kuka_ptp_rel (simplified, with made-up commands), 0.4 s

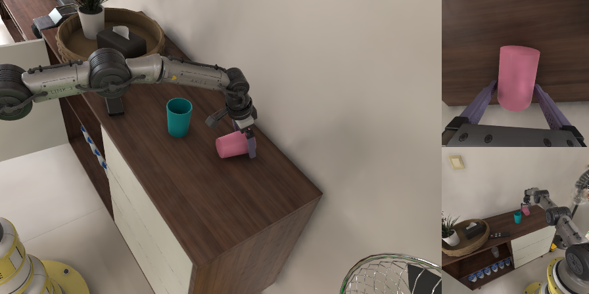R joints 15 79 -4 34 2 54 -5, 700 -182 319, 29 -6 -95, 19 98 0, 80. Camera 132 -703 1089, 47 51 -72, 81 -57 13

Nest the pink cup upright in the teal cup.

PTP_REL {A1 0.00, A2 0.09, A3 -0.01, A4 -0.11, A5 -0.01, A6 0.09, A7 0.01}
GRIP(75.0)
